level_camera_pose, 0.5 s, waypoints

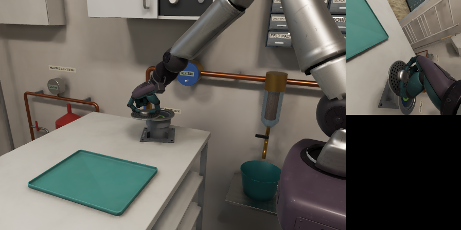R -90 322 870, 6 95 31, -98 0 20, 20, tips 17 22 107, 17 69 108, 6 45 63, -10 42 56, -22 41 51. Camera 452, 1 35 94, 100 -2 0
R478581468506595531402500520020t500500500i500500500m500500500r500500500l500500500

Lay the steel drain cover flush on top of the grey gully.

R487583494513595530408500539004t501515495i503483492m500500501
